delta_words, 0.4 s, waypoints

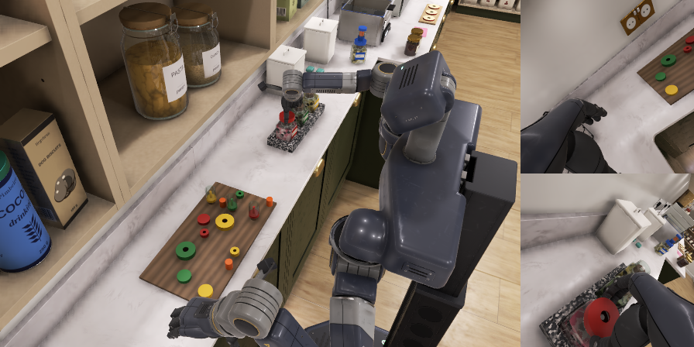R 101 917 1312, -1 100 0, 12 0 99, 53, tips 15 12 124, 24 80 126, 6 80 125, -10 42 56, -22 42 51. L -102 788 388, 0 100 0, 90 0 -44, 96, tips 15 12 123, 21 -106 124, 4 -106 125, -13 -107 122, -28 -104 102. Base. Camera 1047, 0 68 73, 100 0 0

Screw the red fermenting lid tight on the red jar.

R up 1 near 2 cw 6 close 15t501511499i499493499m500493499r500500500l500500500 L up 1 tipaway 0 B500500500
